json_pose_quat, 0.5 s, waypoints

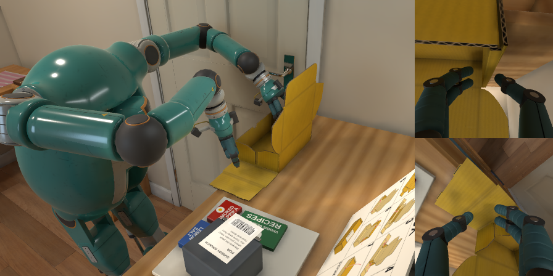R 403 90 946, 21 11 -97, -57 82 -3, 35, tips 0 -27 145, 12 26 147, -12 26 146. L 508 356 948, 70 -14 -70, 20 98 1, 35, tips 0 27 146, 12 -25 147, -12 -26 146. Base. Camera 737 -666 1503, -41 76 -51, 90 43 -9
{"right": {"position": [0.403, 0.090, 0.946], "rotation": [0.120, -0.299, 0.947, 0.022], "gripper": 0.035, "thumb": [0.000, -0.027, 0.145], "index": [0.012, 0.026, 0.147], "middle": [-0.012, 0.026, 0.146]}, "left": {"position": [0.508, 0.356, 0.948], "rotation": [0.383, 0.097, 0.918, -0.035], "gripper": 0.035, "thumb": [0.000, 0.027, 0.146], "index": [0.012, -0.025, 0.147], "middle": [-0.012, -0.026, 0.146]}, "base": [0.000, 0.000, 0.000]}

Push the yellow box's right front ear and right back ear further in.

{"right": {"position": [0.357, 0.064, 0.929], "rotation": [0.155, -0.036, 0.987, 0.023], "gripper": 0.036}, "left": {"position": [0.505, 0.304, 0.956], "rotation": [0.147, 0.104, 0.984, -0.007], "gripper": 0.036, "thumb": [0.000, 0.027, 0.145], "index": [0.012, -0.026, 0.147], "middle": [-0.012, -0.026, 0.147]}}
